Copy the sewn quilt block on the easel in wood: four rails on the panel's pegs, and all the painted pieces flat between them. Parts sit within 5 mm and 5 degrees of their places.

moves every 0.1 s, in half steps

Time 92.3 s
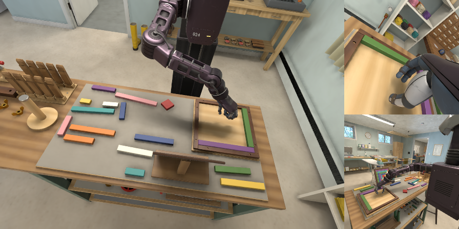C555 R573649359504600497588494452032t513517605i520561606m505561605r491534555l481534549e489592395

R374502533505548503500e390498542
R374504533503548504500e392504552
R372504534503548504500e400508559
R374504533505546503500e405508566
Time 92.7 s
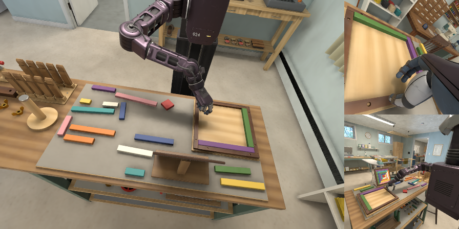C555 R547649365502600497568496427032t513517605i520561606m505561605r491534555l481534549e468593405

R374504533505546503500e414504570
R374504531503548504500e416502578
R374504531503548504500e423500583
R374506531505548503500e431498585
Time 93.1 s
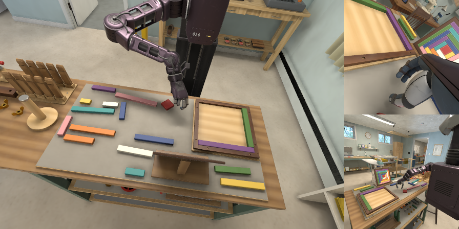C555 R522650372501600499541498409032t513517605i520561606m505561605r491534555l481534549e451593420

R374506533502546502500e437496592
R374506533502546502500e442496597
R374506533500546502500e449492600
R374510531500546502500
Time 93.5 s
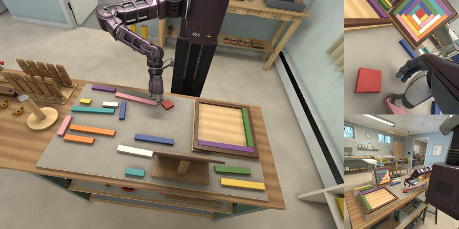C555 R497651378500600500511500401032t513517605i520561606m505561605r491534555l481534549e439592439

R380512530500544502500
R393512527500540500500
R414510521500532500500
R440510516500524500500
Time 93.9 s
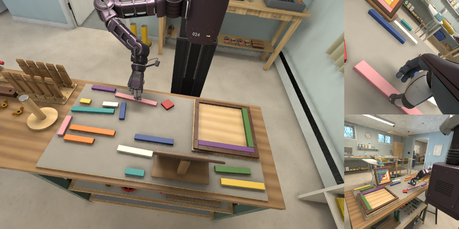C555 R475654383501600500483500401032t513517605i520561606m505561605r491534555l481534549e434591455

R469506508
hold
R502498500500500502500
hold
